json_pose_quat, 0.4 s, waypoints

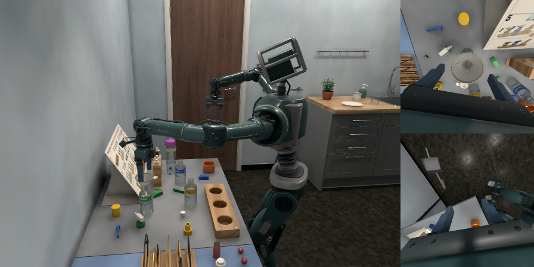R 461 -237 254, 1 0 -100, -96 -29 -1, 65. L 484 510 195, 2 1 -100, 28 -96 0, 100. Base. Camera -165 1419 753, 38 -87 -33, -92 -40 1
{"right": {"position": [0.461, -0.237, 0.254], "rotation": [0.001, -0.805, 0.594, -0.003], "gripper": 0.065}, "left": {"position": [0.484, 0.510, 0.195], "rotation": [0.001, -0.990, -0.140, -0.008], "gripper": 0.100}, "base": [0.000, 0.000, 0.000]}

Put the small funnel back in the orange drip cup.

{"left": {"position": [0.485, 0.511, 0.174], "rotation": [0.002, -0.990, -0.141, -0.002], "gripper": 0.094}}
